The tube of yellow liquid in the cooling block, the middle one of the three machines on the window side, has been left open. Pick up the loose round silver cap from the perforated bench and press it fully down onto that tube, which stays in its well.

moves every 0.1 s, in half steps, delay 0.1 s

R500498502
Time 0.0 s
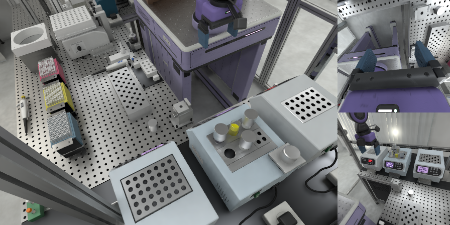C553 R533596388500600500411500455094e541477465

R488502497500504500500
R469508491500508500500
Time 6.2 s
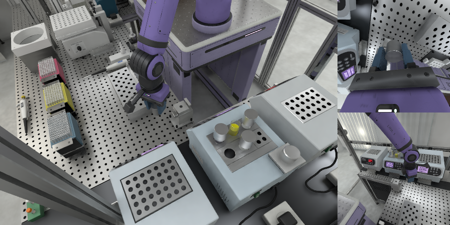C553 R482639357500600500414500551037e522507409

R566422470500522500500
R573430467500522500500
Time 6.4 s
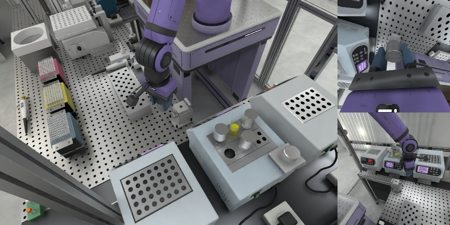C553 R489629354500600500419500559037e529503412

R578440464500522500500
R584448463500522500500
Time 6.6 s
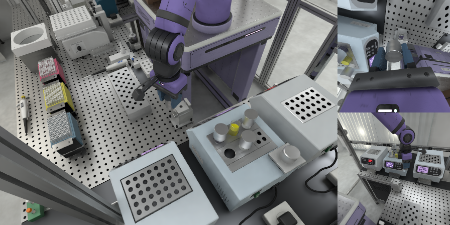C553 R496622351500600500424500565037e536500415

R589460460500522500500
R591468459500522500500
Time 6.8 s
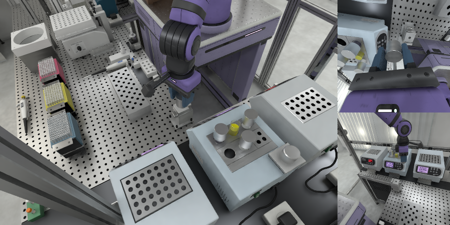C553 R506616346500600500430500572037e542498417

R593482459500522500500
R594490457498522500500
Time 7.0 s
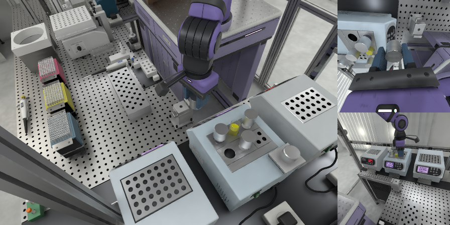C553 R515613342499600500437499577037e548498417

R586500462498522498500
R573506467500522498500
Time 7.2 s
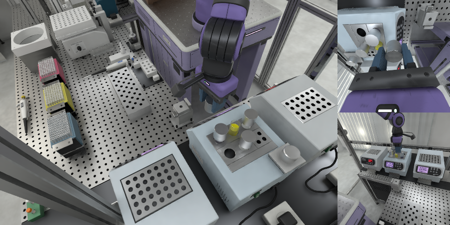C553 R526612337499600500444500583037e554500416

R559508474500518500500
R545508481500512500500
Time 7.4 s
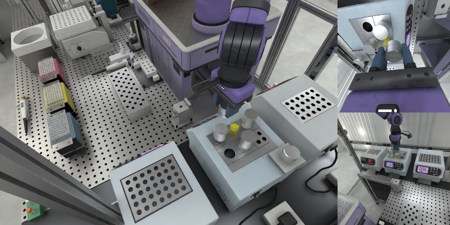C553 R534613333500600500451500587037e559502414

R527504490498506500500
R513500497
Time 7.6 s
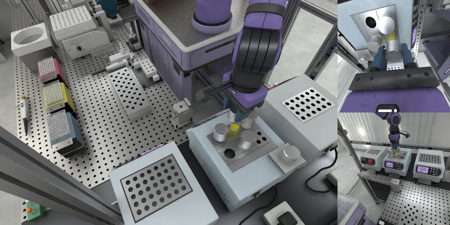C553 R539614330500600501455499590037e562504412

R504498499
R502498500
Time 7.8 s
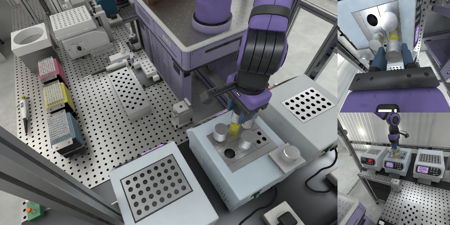C553 R541614330500600500456500590037e563504412

hold
hold
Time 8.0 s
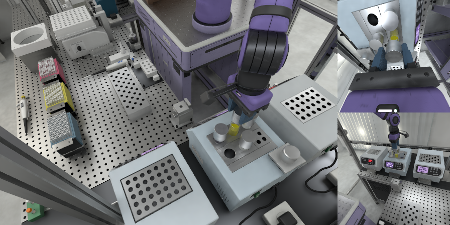C553 R541614330500600500456500590037e563504412

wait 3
R497498503
hold
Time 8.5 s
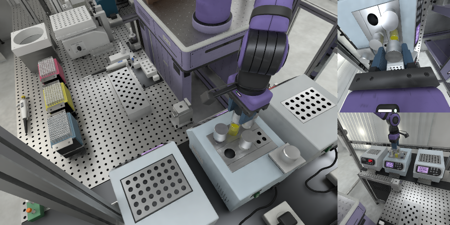C553 R541614330500600500456500590037e563504412

hold
hold
R500504502
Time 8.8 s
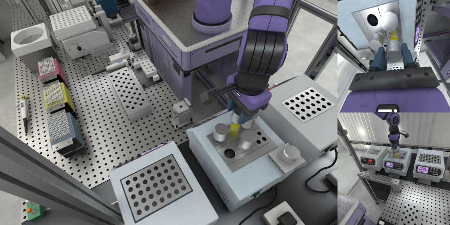C553 R541615330500600500456500590037e563504412

R497512503
R497518503
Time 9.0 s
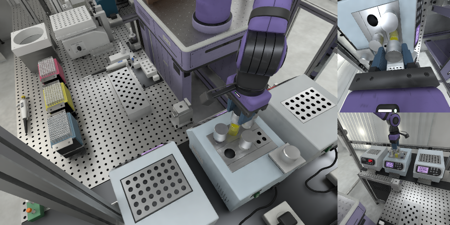C553 R541616330500600500456500590037e563504412

R499518504
R500516502
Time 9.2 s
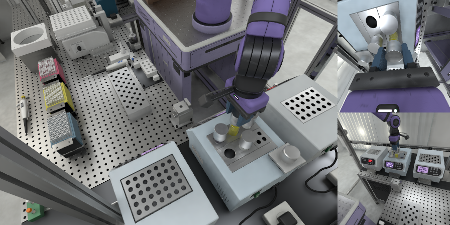C553 R540618330500600500456500590037e563505411

R500514502
R500514502
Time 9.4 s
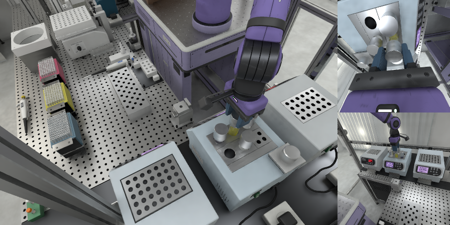C553 R540620330500600500456500590037e563506410

R500514502
R500516502
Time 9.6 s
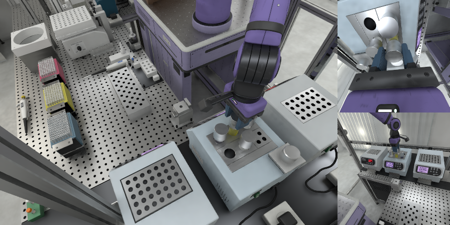C553 R540622330500600500456500590037e563507409

R501520504
R501522504
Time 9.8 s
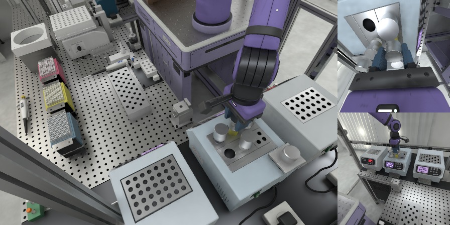C553 R540625330500600500456500590037e563508407

R500520502
R500514502
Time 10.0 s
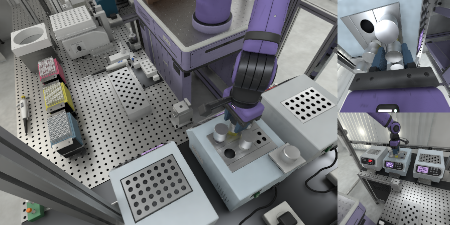C553 R540627330500600500456500590037e563509406

R500512502
R500512502
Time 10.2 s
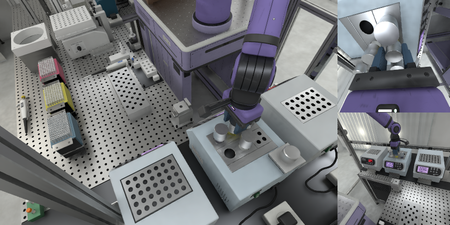C553 R540627330500600500456500590037e563510406

R502514502
hold
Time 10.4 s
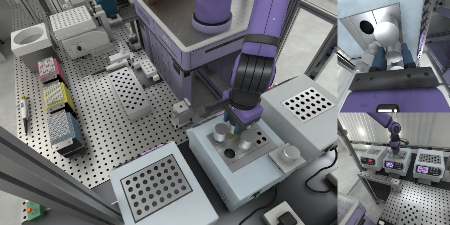C553 R540627330500600500456500590037e563510406

hold
R500508502
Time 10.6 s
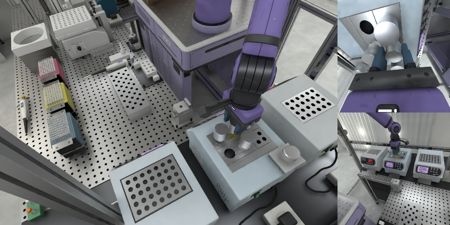C553 R540627330500600500456500590037e563510406

R500502502500500500514
R500502502500500500504
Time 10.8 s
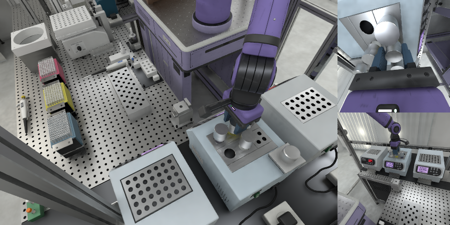C553 R540627330500600500456500590038e563510406

R501496504
R501478504
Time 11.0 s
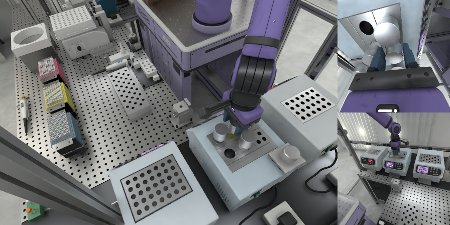C553 R540628330500600501456499590041e563510406

R500460502
R500442502
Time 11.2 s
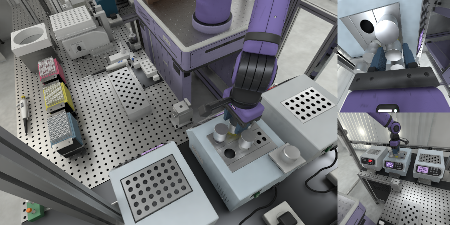C553 R540624330500600500456500590041e563508407

R500428502498500500519
R502424502
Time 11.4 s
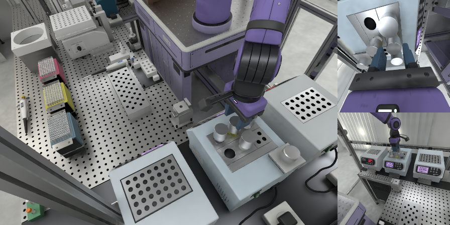C553 R540616330500600500456500590050e562505411

R502430502500500500520
R502450502
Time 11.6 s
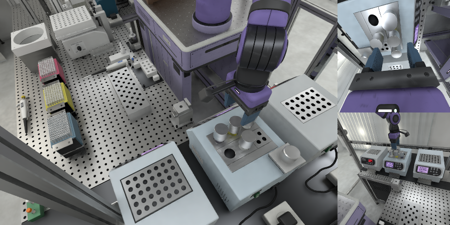C553 R540609330500600500456500590070e562502415

R500468502
R499486504
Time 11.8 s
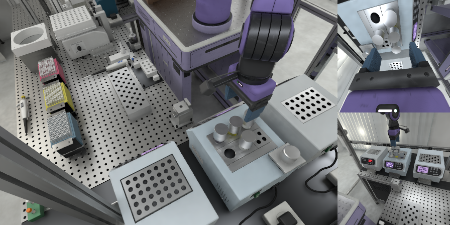C553 R540605330500600500456500590070e562501416

R499494504
hold
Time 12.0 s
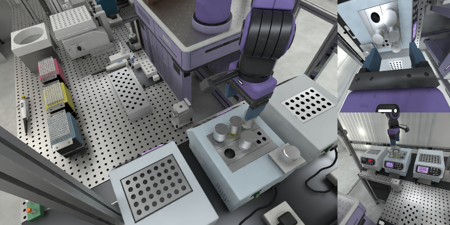C553 R540605330500600500456500590070e562500416

hold
hold
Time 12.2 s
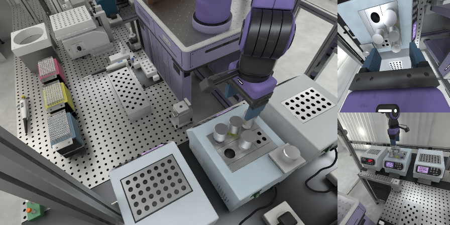C553 R540605330500600500456500590070e562500416

hold
hold
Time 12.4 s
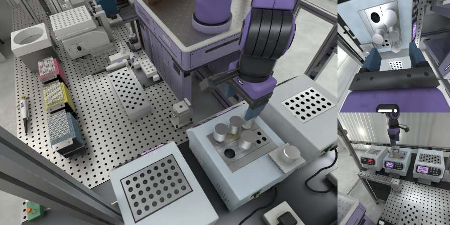C553 R540605330500600500456500590070e562500416

hold
hold
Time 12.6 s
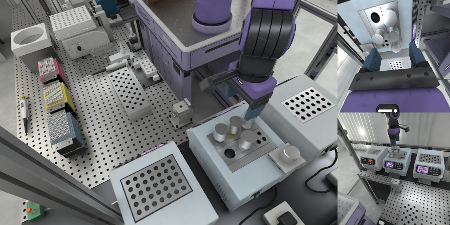C553 R540605330500600500456500590070e562500416

done
